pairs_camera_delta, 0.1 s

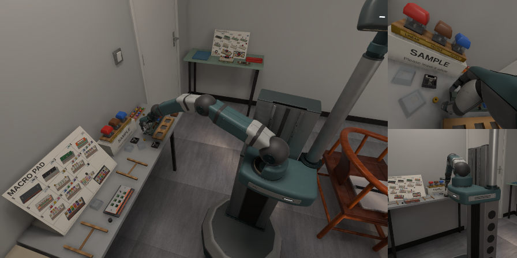R -317 16 1305, -10 81 58, -71 -47 53, 17, tips 15 24 125, 15 69 125, 6 43 74. Base. Camera 1691, 1 -76 -65

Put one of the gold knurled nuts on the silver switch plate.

position x=-1 y=+4 z=+3 rotation rx=+0.1 ry=+0.1 rz=+0.0 grip=-1 thumb thumb_x=-1 thumb_y=+0 thumb_z=-1 index index_x=+0 index_y=+0 index_z=+0 middle middle_x=+0 middle_y=+0 middle_z=-1 | base forward=+0 left=+0 turn_left=+0.0
